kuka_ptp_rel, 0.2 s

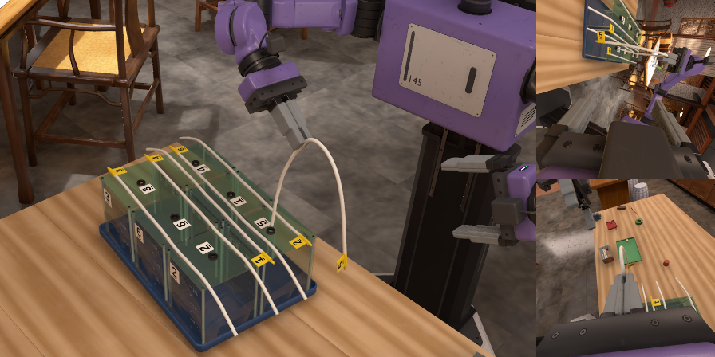R joints 96 30 104 74 101 73 -56, 616 3 359, 17 80 -58, 98 -21 0, 5. L joints 132 48 37 68 38 -103 24, 565 260 353, -4 -90 -44, -9 -44 89, 94. Torso joints 728. Camera 1385 564 966, -63 -51 -59, -66 75 5

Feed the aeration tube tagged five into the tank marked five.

R: PTP_REL {A1 -0.23, A2 0.22, A3 -0.03, A4 0.48, A5 -0.04, A6 -0.32, A7 0.23}
R: GRIP(5.8)
